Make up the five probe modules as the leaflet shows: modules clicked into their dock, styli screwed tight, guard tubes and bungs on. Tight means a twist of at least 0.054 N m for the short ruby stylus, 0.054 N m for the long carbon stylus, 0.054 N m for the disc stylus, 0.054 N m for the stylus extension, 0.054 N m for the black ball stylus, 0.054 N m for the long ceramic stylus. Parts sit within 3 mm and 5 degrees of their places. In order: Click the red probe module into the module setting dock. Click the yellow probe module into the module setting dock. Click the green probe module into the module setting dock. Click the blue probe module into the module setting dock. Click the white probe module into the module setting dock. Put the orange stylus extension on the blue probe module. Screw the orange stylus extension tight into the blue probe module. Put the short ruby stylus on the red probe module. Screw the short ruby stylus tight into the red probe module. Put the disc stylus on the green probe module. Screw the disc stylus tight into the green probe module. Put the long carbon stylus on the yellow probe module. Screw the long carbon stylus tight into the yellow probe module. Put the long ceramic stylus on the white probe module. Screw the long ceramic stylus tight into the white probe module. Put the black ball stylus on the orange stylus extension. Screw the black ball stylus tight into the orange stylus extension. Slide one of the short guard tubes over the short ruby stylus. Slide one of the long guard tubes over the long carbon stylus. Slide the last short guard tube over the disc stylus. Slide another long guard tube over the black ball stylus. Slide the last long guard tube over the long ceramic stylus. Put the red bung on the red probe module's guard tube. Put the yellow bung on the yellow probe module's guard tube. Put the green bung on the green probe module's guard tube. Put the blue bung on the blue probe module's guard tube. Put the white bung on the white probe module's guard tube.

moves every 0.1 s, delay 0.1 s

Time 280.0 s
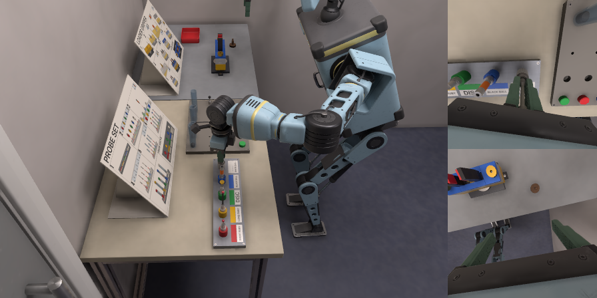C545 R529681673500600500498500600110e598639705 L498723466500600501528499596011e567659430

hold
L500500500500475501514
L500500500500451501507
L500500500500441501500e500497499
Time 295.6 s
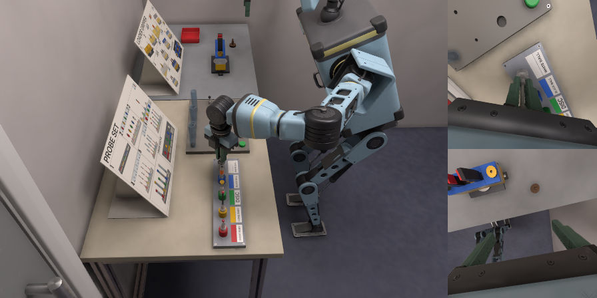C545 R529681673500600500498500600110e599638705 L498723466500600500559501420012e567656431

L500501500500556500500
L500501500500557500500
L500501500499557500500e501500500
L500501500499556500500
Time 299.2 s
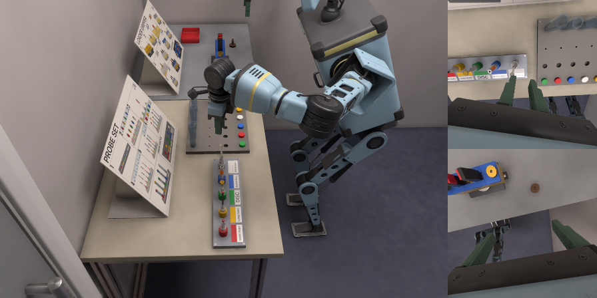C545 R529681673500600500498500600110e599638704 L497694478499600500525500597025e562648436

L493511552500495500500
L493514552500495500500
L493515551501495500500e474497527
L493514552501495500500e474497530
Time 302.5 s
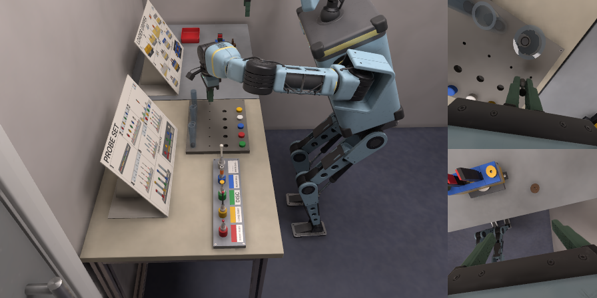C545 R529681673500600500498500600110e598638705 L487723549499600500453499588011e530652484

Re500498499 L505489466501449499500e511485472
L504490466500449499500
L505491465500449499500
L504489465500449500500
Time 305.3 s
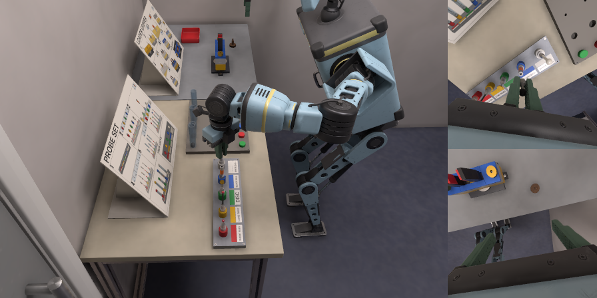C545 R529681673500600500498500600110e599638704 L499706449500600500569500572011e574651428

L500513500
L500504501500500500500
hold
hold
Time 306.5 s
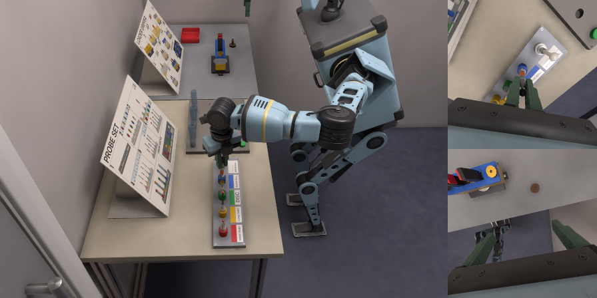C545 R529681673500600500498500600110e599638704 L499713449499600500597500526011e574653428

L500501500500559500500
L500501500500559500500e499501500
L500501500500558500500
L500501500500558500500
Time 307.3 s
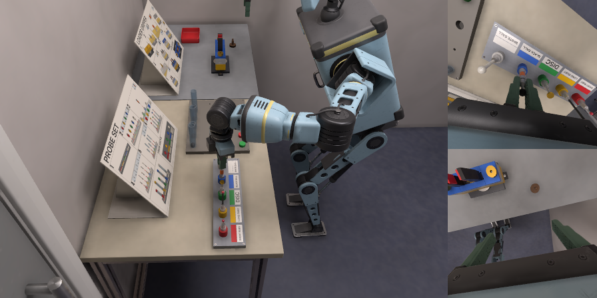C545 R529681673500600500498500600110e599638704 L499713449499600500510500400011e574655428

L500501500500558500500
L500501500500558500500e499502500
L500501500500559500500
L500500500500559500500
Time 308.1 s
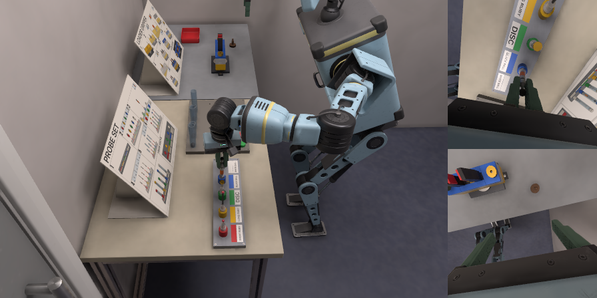C545 R529681673500600500498500600110e599638704 L499713449499600500400499507011e574657427

L500500500500558500500
L500500500500558500500
L500500500500558500500
L500500500500558500500
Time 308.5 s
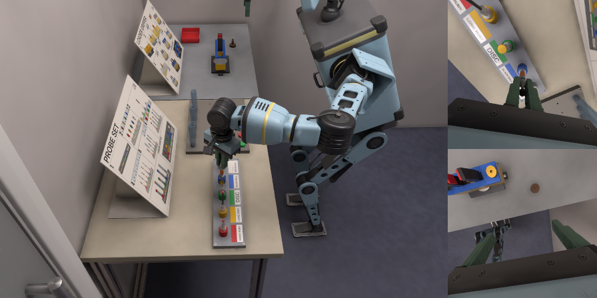C545 R529681673500600500498500600110e599638704 L499713449499600501440499580011e574657427

L500500500500558500500e501500500
L500500500500555500500
L500500500500535500500
L500500500500513500500
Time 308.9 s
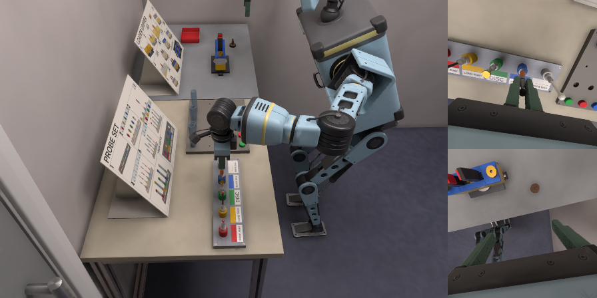C545 R529681673500600500498500600110e599638704 L499713449499600501508499600011e574658427

hold
hold
L500500500500475500514
L500500500500451500507e499496501
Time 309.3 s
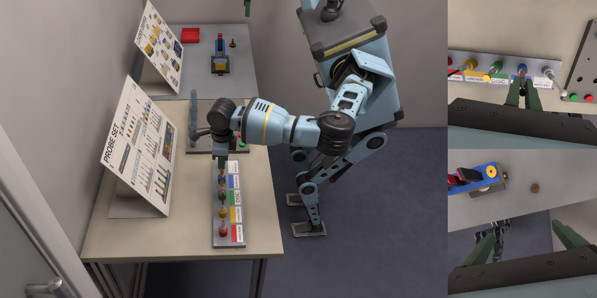C545 R529681673500600500498500600110e599638704 L499713449499600501496499600012e574658427

L500499500500441500500
L499499500500441500500
L500501500500441500500
L500500500500440500500e500496501
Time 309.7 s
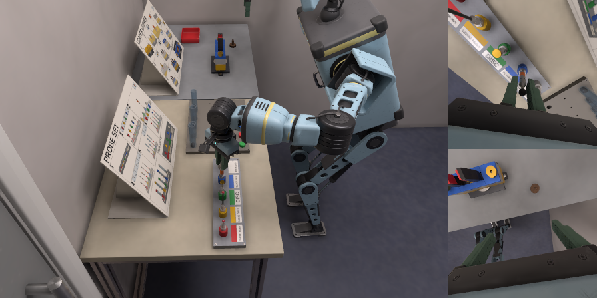C545 R529681673500600500498500600110e599638704 L499713449499600500421499562018e574657427

L500500500501440500500
L500499500501441500500
L500500500500440500500
L500500500500440500500e501498500
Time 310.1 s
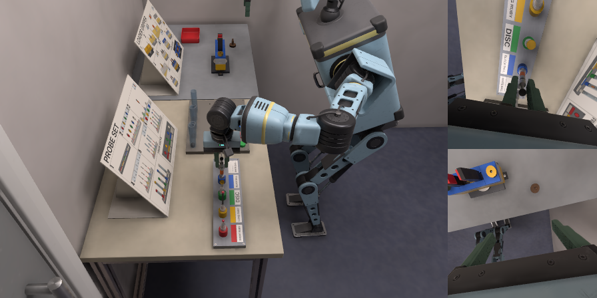C545 R529681673500600500498500600110e599638704 L499713449499600500403499477018e574656427

L500500501500441500500
L500500500500441500500
L500501500500440500500e499497501
L500500500500440500500
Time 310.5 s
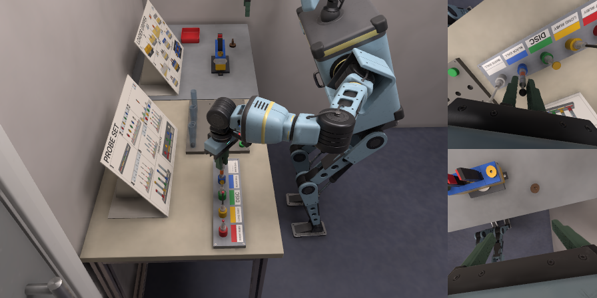C545 R529681673500600500498500600110e599638704 L499713449500600500456500410018e574655427

L500499500500441500500
L500500500501441500500
L500501500501440500500e499497501
L500500500500440500500
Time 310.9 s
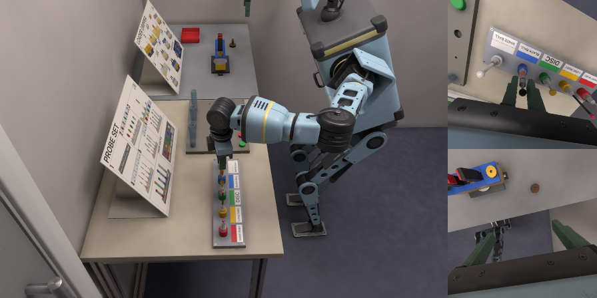C545 R529681673500600500498500600110e599638704 L499713449500600501541501409018e574655428

L500499500500441500500
L500500500500441500500e501498500
L500501500500440499500
L500500500500440500500
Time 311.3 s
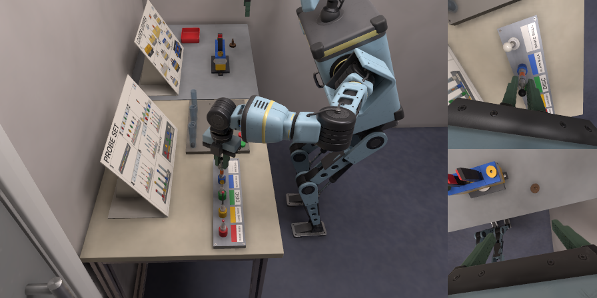C545 R529681673500600500498500600110e599638704 L499713449499600501597501474018e574654428

L500500500500441500500e500495501
L500500500500441500500
L500499501501441500500
L500500500501444500482
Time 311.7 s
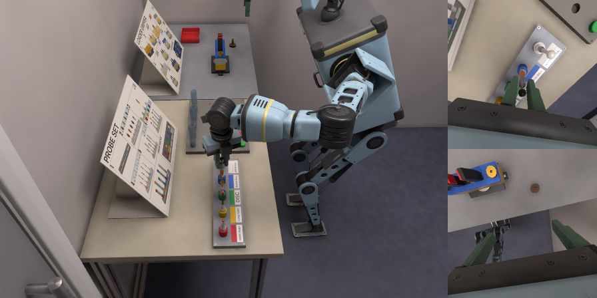C545 R529681673500600500498500600110e599638704 L499713449499600501582500558018e574653428

L500500500500464500500
hold
hold
L500501500500504499500
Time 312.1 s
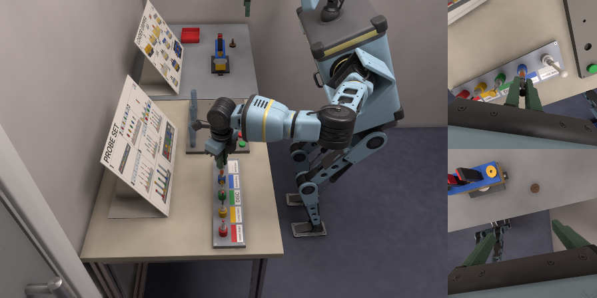C545 R529681673500600500498500600110e599638704 L499713449499600501560500580011e574653428

L500501500500525499500
L501501500500547500500e500500500
L501501499500557500500
L500501499500559500500
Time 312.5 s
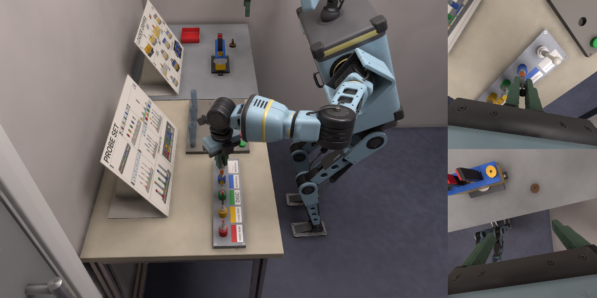C545 R529681673500600500498500600110e599638704 L499713449499600501594500535011e574653428

L500501499500560500500e500500500
L500501500499560500500
L500501500499560501500
L500501500500559500500
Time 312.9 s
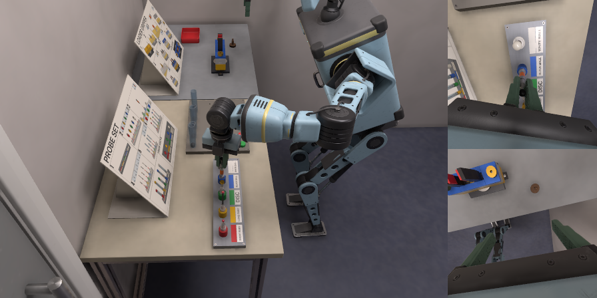C545 R529681673500600500498500600110e599638704 L499713449500600501587501450011e574654428

L500501499500559500500
L499501499500560501500e500500500
L499501500500560501500
L499501500500559501500
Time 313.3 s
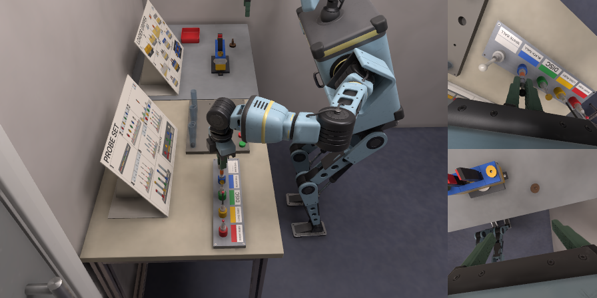C545 R529681673500600500498500600110e599638704 L499713449500600500516500401011e573655428

L499501500500560501500
L499501500500560501500e502501499
L499501500500560501500
L499501500500559501500
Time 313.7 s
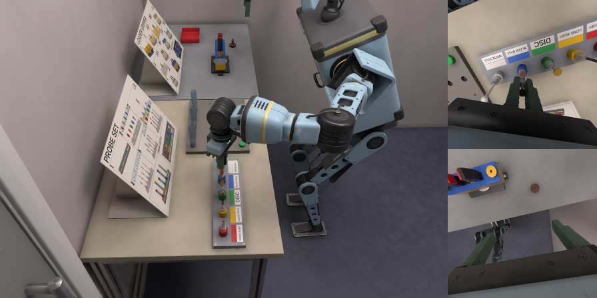C545 R529681673500600500498500600110e599638704 L499713449500600500434500425011e574656427

L499501500500559500500
L499501501500560500500e501499500
L500501501501560500500
L500501501501560500500
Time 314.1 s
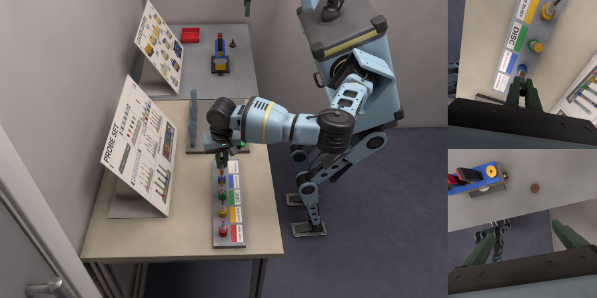C545 R529681673500600500498500600110e599638704 L499713449499600500400499503011e574656427

L500501501501559500500
L500501501500559500500e500501500
L500501501500560500500
L500501500500560500500
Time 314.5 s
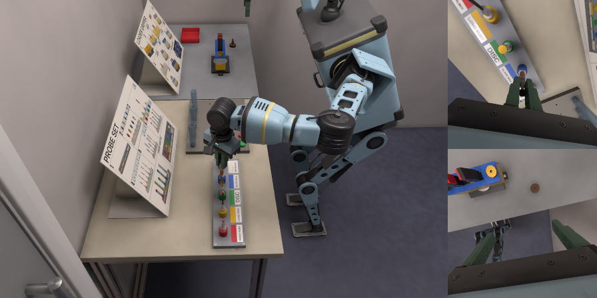C545 R529681673500600500498500600110e599638704 L499713449499600500439499579011e574657427

L501501500501559500500e500500500
L501501500500555499500
L501501500500535499500
L500501500500513499500
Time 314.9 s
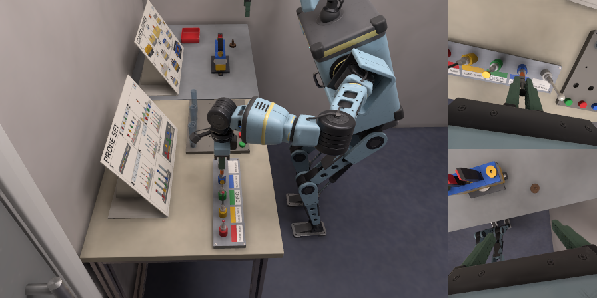C545 R529681673500600500498500600110e599638704 L499713449499600501508499600011e574657427

hold
L501501500500500500500
hold
hold
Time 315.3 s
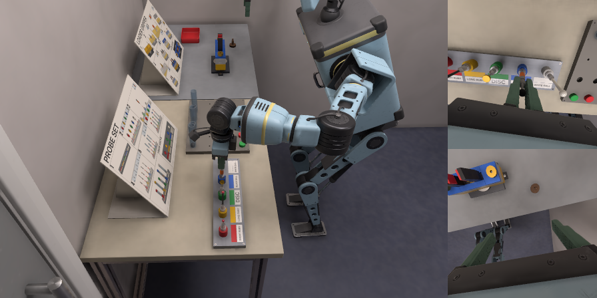C545 R529681673500600500498500600110e599638704 L499713449499600501510499599011e574658427

L501500500500475499514
L501500500500451499507
L501500500500441499500e500496501
L500500500501440499500
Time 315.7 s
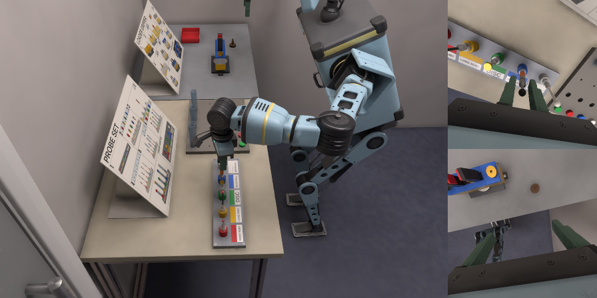C545 R529681673500600500498500600110e599638704 L499713449500600500455500589018e574657427

L499499500501440500500
L500501500500440500500
L500500500500440500500e501498500
L500500500500441500500
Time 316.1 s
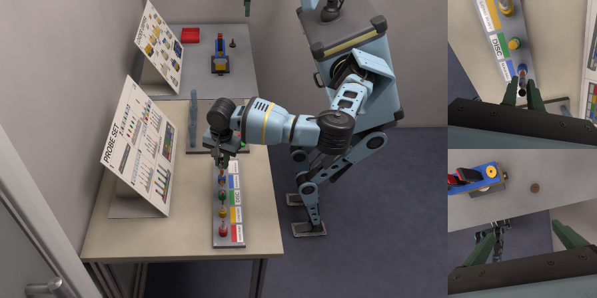C545 R529681673500600500498500600110e599638704 L499713449500600501402499521018e574657427

L500499500500441500500
L500500500500440500500e499497501
L500500500500440500500
L500500500500441500500
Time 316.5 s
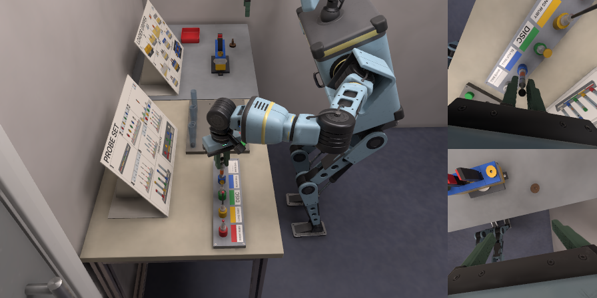C545 R529681673500600500498500600110e599638704 L499713449500600500422500438018e574656427

L500500500500441500500e499497501
L500500500500440500500
L500500500500440500500
L500500500500440500500
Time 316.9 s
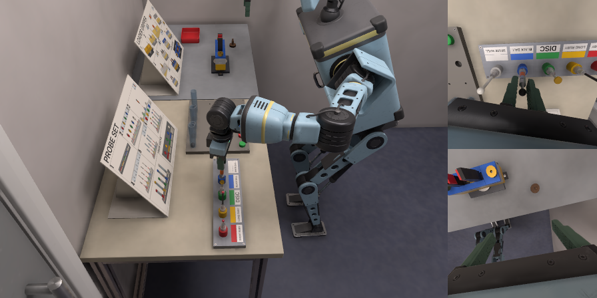C545 R529681673500600500498500600110e599638704 L499713449500600500498500400018e574655428

L500500500500441500500e500495501
L500500500500441500500
L500500500500441500500
L500501500500440499500
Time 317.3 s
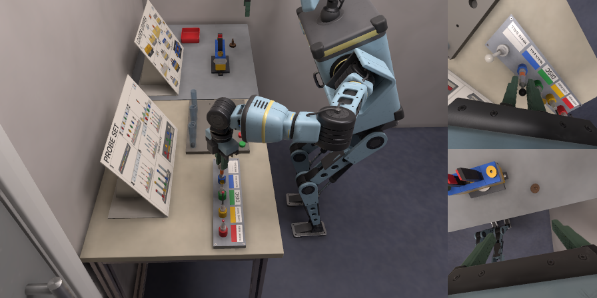C545 R529681673500600500498500600110e599638704 L499713449500600500576501435018e574654428

L500500500500440499500e499498501
L500500500500440500500
L500500500500441500500
L500500500500441500500e500495501
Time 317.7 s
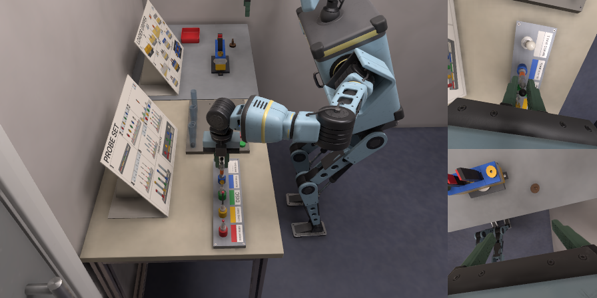C545 R529681673500600500498500600110e599638704 L499713449500600501598500517018e574654428

L500500500500440500500
L500499501500444500482
L500500500500465499500
L500500500500487500500
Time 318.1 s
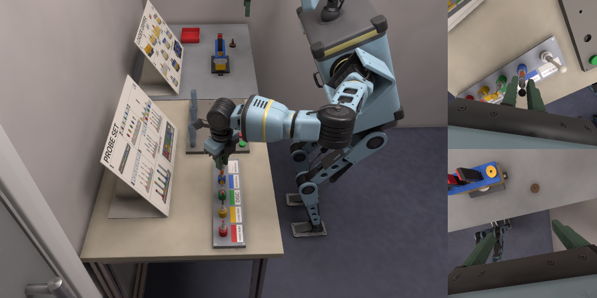C545 R529681673500600500498500600110e599638704 L499713449500600501561499579012e573653428

hold
L500500500500504500500
L500500500500525500500
L500500500500547500500e500501500
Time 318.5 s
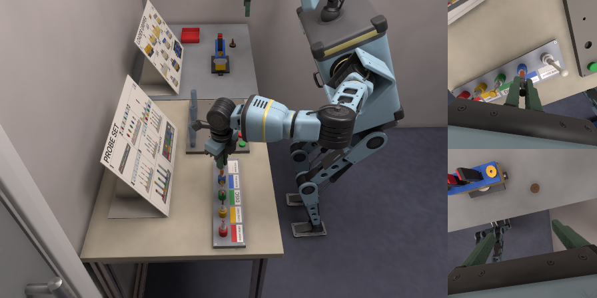C545 R529681673500600500498500600110e599638704 L499713449500600501571500571011e574653428

L500500500500557500500
L500500500500559500500
L500500500500560500500e500500500
L500500500500560500500
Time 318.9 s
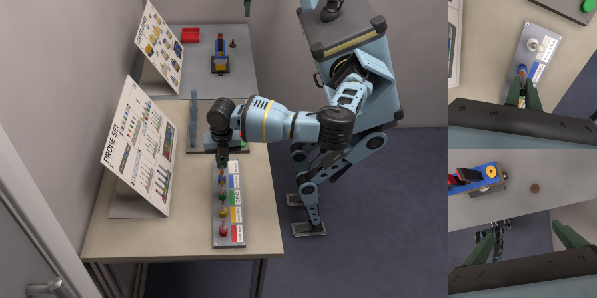C545 R529681673500600500498500600110e599638704 L499713449500600500600500492011e573654428

L500500500500560500500
L500500500500560500500
L500500500500559500500e500500500
L500500500500559500500
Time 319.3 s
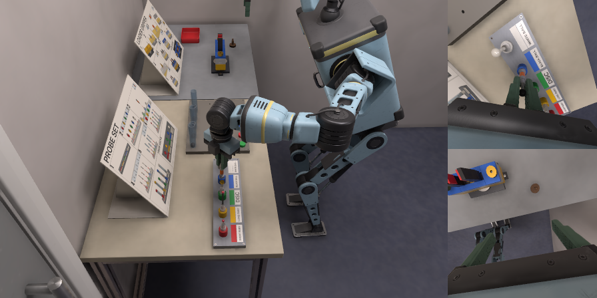C545 R529681673500600500498500600110e599638704 L499713449500600500557500418011e573655428

L500500500500560500500
L500500500500560500500
L500500500500559500500e500500500
L500500500500559500500
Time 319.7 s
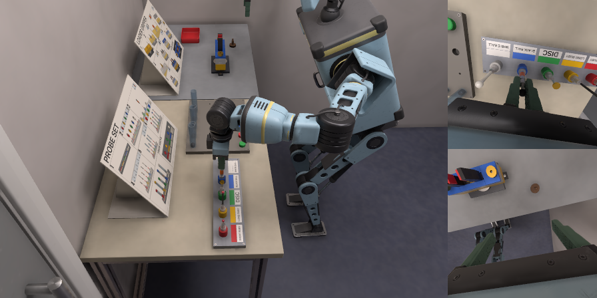C545 R529681673500600500498500600110e599638704 L499713449499600500473500404011e574655428

L500500500500560500500
L500500500500560500500
L500500500500560500500e500500500
L500500500500560500500
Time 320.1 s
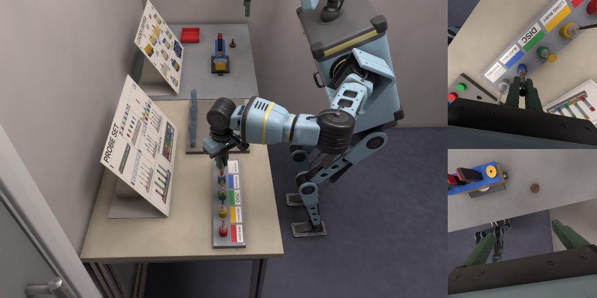C545 R529681673500600500498500600110e599638704 L499713449499600500408499460011e574656427

L500500500500559500500
L500500500500559500500
L500500500500560500500e501500500
L500500500500560500500
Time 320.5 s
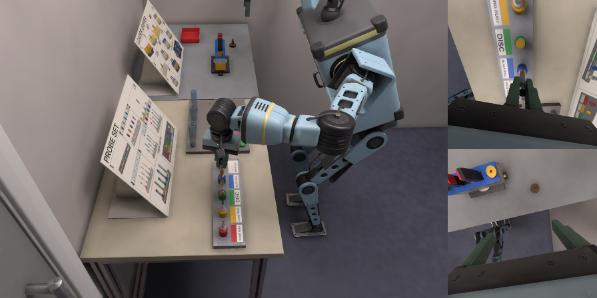C545 R529681673500600500498500600110e599638704 L499713449499600501411499546011e574657427

L500500500500560500500
L500500500500559500500e500501500
L500500500500559500500
L500500500499556500500
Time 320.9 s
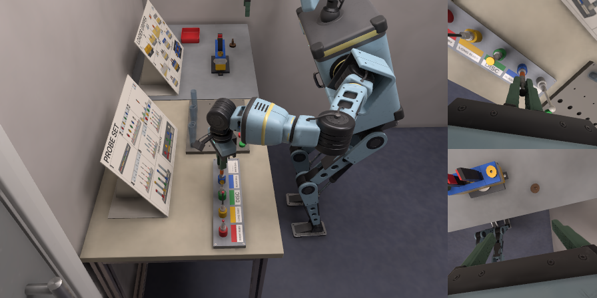C545 R529681673500600500498500600110e599638704 L499713449500600501479499598011e574658427

L500500500499535500500
L500500500500513500500
hold
hold
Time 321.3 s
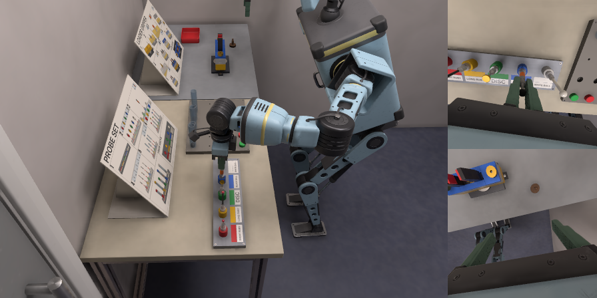C545 R529681673500600500498500600110e599638704 L499713449500600501510499599011e573658427

L500500500500475500515e500495501
L500500500500451500507
L500500500500441500500
L501501500500440500500
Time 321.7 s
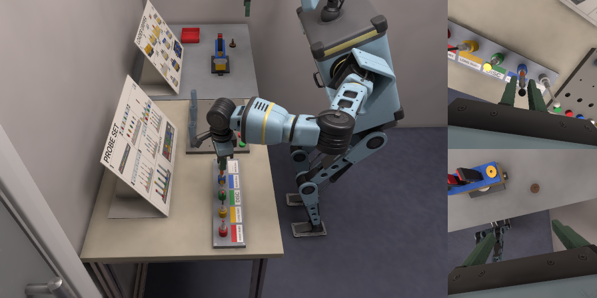C545 R529681673500600500498500600110e599638704 L499713449499600501455499589018e574657427

L500500500500440500500e501499500
L500500500500441500500
L500499500500441500500e500495501
L500500500500440500500
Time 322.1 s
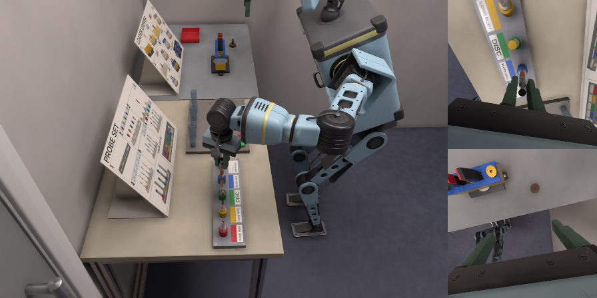C545 R529681673500600500498500600110e599638704 L499713449500600500402500522018e574656427

L500500500500440500500
L500500500500440500500
L500500500500441500500e501499500
L500500500500441500500
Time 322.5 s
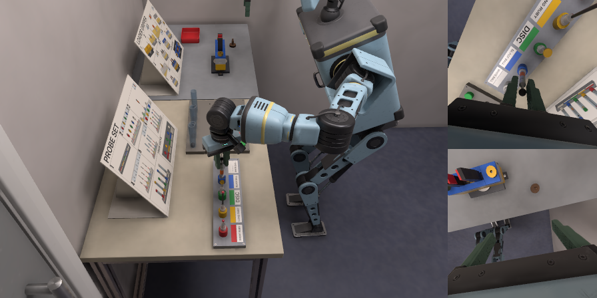C545 R529681673500600500498500600110e599638704 L499713449500600500421500438018e573656427

L500500500500440500500e500495501
L500500500500440500500
L500500500500441500500
L500500500500441500500
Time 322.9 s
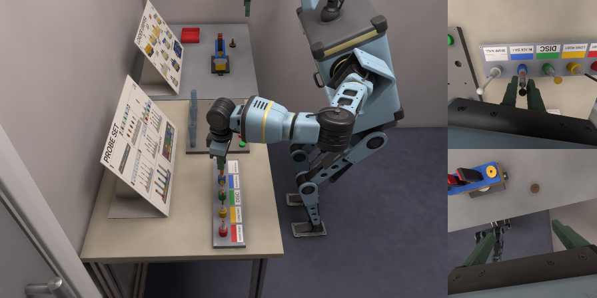C545 R529681673500600500498500600110e599638704 L499713449500600500498500400018e573655428

L500500500500440500500e502497500
L500500500500440500500
L500499500500441500500
L500500500500441500500
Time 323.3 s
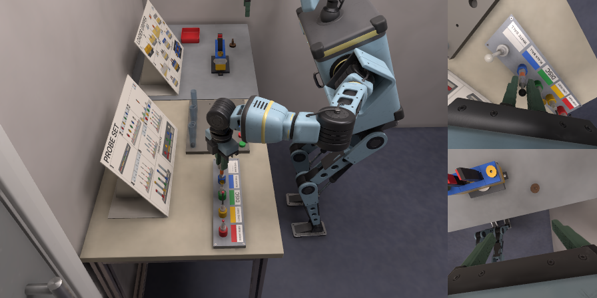C545 R529681673500600500498500600110e599638704 L499713449500600501576501435018e574654428

L500501500500440500500e499496501
L500501500500440500500
L500499500500440500500
L500500500500440499500
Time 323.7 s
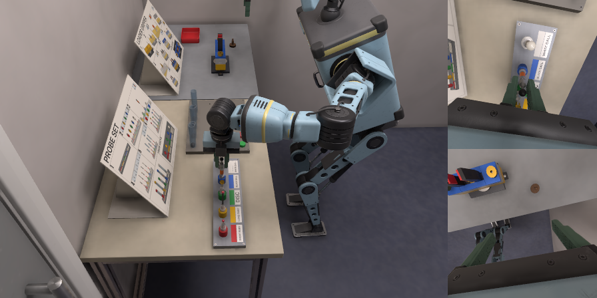C545 R529681673500600500498500600110e599638704 L499713449499600501598500518018e574654428

L500500500500441500500e500496501
L500500501500445500482
L500499501500465500500
L500500500500487500500
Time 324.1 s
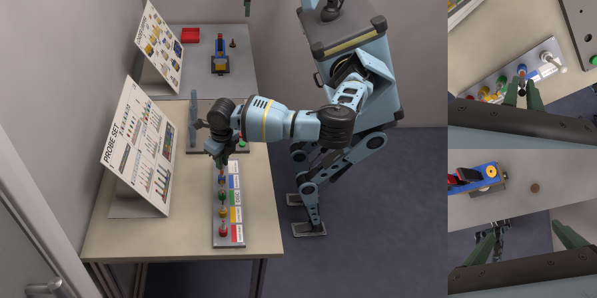C545 R529681673500600500498500600110e599638704 L499713449500600500561500579012e574653428

hold
L500500500500504500500
L500500500500525500500
L500500500500547500500
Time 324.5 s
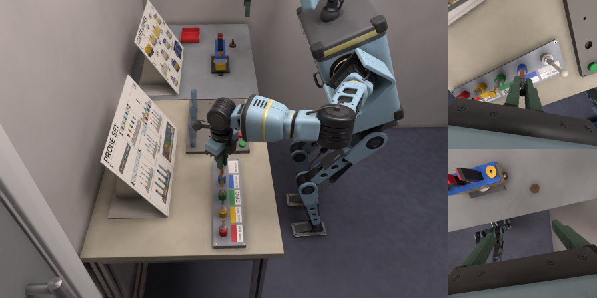C545 R529681673500600500498500600110e599638704 L499713449499600500571500571011e574653428

L500500500500557500500e501499500
L500500500500559500500
L500500500500560500500
L500500500500560500500
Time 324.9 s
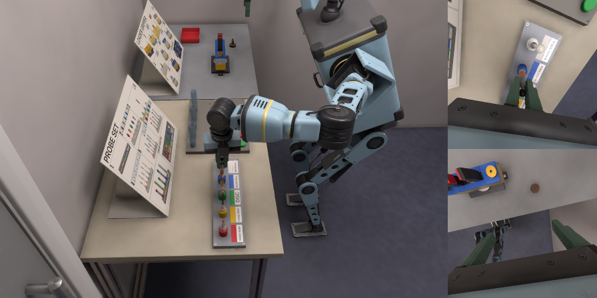C545 R529681673500600500498500600110e599638704 L499713449500600500600500492011e574654428

L500500500500559500500
L500500500500559500500e500500500
L500500500500560500500
L500500500500560500500
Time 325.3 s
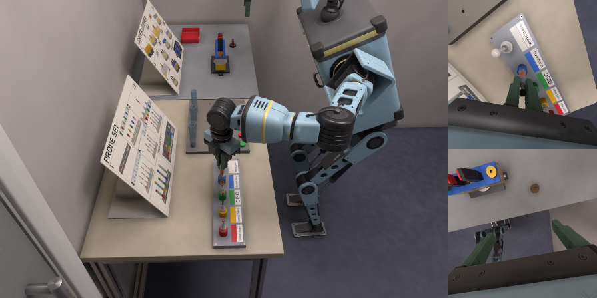C545 R529681673500600500498500600110e599638704 L499713449500600500557500418011e574655428

L500500500500559500500
L500500500500559500500e500500500
L500500500500560500500
L500500500500560500500
